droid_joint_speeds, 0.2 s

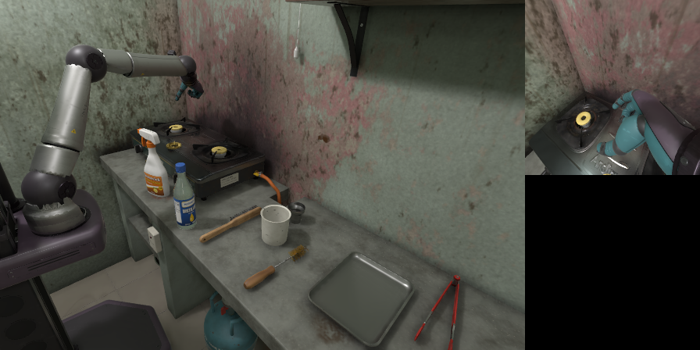R joints -38 37 -24 61 58 51 -8, 619 408 335, -22 59 -78, 94 35 0, 50, tips 15 2 125, 16 91 125, 6 44 75, -10 40 66, -22 39 60. Torso joints 548. Base. Camera 107 -833 636, 54 70 -47, 80 -60 3

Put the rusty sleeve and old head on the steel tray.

[0.00, 0.00, 0.00, 0.00, 0.00, 0.00, 0.00, 0.48, 0.000, 0.000, 0.000, 0.000, 0.000, 0.000, 0.000, 0.000, 0.000, 0.000, 0.000, 0.000, 0.000, 0.000, 0.000, 0.000, -0.027, 0.132, 0.02]
